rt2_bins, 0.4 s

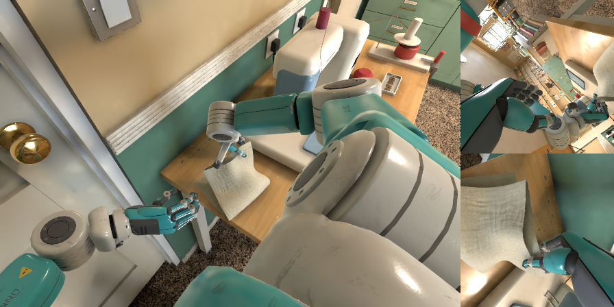R 257 -372 864, -51 -35 -79, 86 -23 -46, 0, tips 10 22 84, 16 32 82, 5 32 85, -9 31 81, -18 30 72. L 241 -169 969, 14 -96 -26, 99 14 0, 30, tips 10 -11 82, 14 -51 83, 3 -51 83, -8 -51 80, -18 -53 72. Head -55 52. Camera 74 -64 1323, 35 -50 -79, -82 -57 0

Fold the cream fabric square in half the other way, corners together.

0 139 124 113 133 145 128 255 128 128 128 128 128 128 128 128 128 128 128 128 128 128 128 128 128 128 128 128 128 132 128 128 128 128 128 128 128 128 128 128 128 128 128 128 128 128 128
